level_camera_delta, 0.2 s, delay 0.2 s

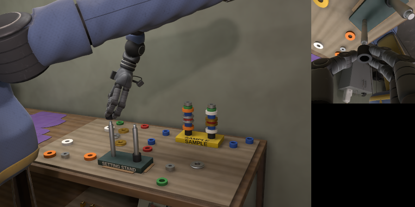R -193 385 1206, -41 90 -14, 31 0 -95, 23, tips 0 -23 175, 15 22 177, -15 24 178. Base. Camera 612, -1 29 96, 100 5 0

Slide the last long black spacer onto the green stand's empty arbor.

R503521502500500500485t500519492i500485495m500483494 B500500500
